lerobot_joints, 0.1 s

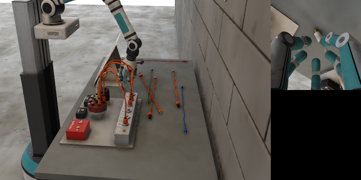R joints 15 59 91 4 46 88, 536 -118 76, -26 12 -96, -28 -96 -4, 36, tips 0 -26 147, 25 -8 147, 15 21 147, -15 21 146, -24 -8 147. Torso joints 867. Base. Camera 771 -1884 832, -9 90 -42, 100 10 0
{"j1.pos": 15.3, "j2.pos": 59.4, "j3.pos": 90.9, "j4.pos": 3.6, "j5.pos": 45.7, "j6.pos": 87.6, "grip.pos": 23, "thumb_x.pos": 0.0, "thumb_y.pos": -26.1, "thumb_z.pos": 146.9, "index_x.pos": 24.6, "index_y.pos": -7.9, "index_z.pos": 146.7, "middle_x.pos": 15.4, "middle_y.pos": 21.4, "middle_z.pos": 146.9, "ring_x.pos": -15.0, "ring_y.pos": 21.0, "ring_z.pos": 146.2, "little_x.pos": -24.4, "little_y.pos": -8.1, "little_z.pos": 146.6, "t1.pos": 866.8, "forward.pos": 0.0, "left.pos": 0.0, "turn_left.pos": 0.0}

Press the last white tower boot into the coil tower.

{"j1.pos": 14.8, "j2.pos": 60.3, "j3.pos": 90.6, "j4.pos": 2.6, "j5.pos": 45.2, "j6.pos": 88.5, "grip.pos": 23, "thumb_x.pos": 0.0, "thumb_y.pos": -26.1, "thumb_z.pos": 146.9, "index_x.pos": 24.4, "index_y.pos": -7.9, "index_z.pos": 146.6, "middle_x.pos": 15.2, "middle_y.pos": 21.3, "middle_z.pos": 147.0, "ring_x.pos": -15.0, "ring_y.pos": 21.1, "ring_z.pos": 146.2, "little_x.pos": -24.2, "little_y.pos": -8.1, "little_z.pos": 146.5, "t1.pos": 866.6, "forward.pos": -0.1, "left.pos": -0.2, "turn_left.pos": 0.0}
